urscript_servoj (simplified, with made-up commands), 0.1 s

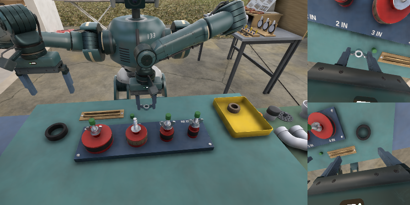R joints 121 62 -95 109 -68 107 -130, 389 -290 171, 0 0 -100, -1 -100 0, 110. L joints 122 16 -111 108 -63 72 -99, 373 18 61, 0 0 -100, 0 -100 0, 48. Torso joints 268. Base. Camera 837 -4 473, -76 8 -65, 10 99 1
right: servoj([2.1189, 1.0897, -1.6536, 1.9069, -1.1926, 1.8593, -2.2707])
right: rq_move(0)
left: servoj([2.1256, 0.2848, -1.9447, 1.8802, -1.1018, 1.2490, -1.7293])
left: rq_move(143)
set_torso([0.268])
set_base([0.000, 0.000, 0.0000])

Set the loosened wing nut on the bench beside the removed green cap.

left: servoj([2.0686, 0.2687, -1.9936, 1.9014, -1.1774, 1.1802, -1.6929])
left: rq_move(165)
set_base([0.000, 0.000, -0.0001])
